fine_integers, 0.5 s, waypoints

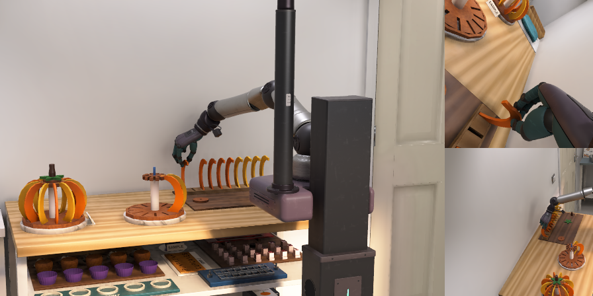R 781 174 129, 34 0 -94, 2 100 0, 3, tips 15 37 124, 24 55 126, 6 55 125, -9 41 63, -21 40 56. Base. Camera -1805 968 637, 93 -34 -17, -34 -94 0
78068,17431,12868,305,27913,-9,331,1483,3675,12417,2392,5502,12560,605,5509,12541,-948,4111,6251,-2127,3992,5637,0,0,0

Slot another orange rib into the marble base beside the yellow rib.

75113,17842,17359,2452,27973,-396,0,1571,4047,12395,2349,5287,12519,579,5398,12491,-953,4131,6236,-2105,3998,5615,-63,-33,2
